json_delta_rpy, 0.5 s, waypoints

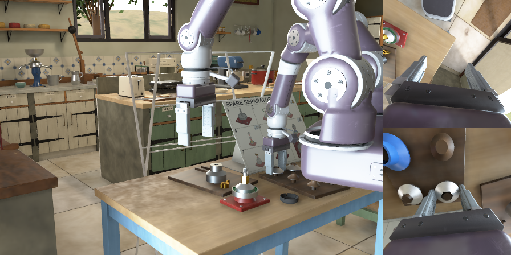R 402 -404 877, -1 1 -100, 33 94 1, 57. L 381 163 1111, 0 0 -100, 0 100 0, 94. Base. Camera -114 940 1315, 54 -82 -20, -84 -55 -1

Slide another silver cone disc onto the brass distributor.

{"right": {"position": {"x": -0.4, "y": 38.6, "z": 75.3}, "rotation": {"roll": -0.2, "pitch": -0.2, "yaw": 0.7}, "grip": 0.50}, "left": {"position": {"x": -0.3, "y": 0.0, "z": 0.1}}}
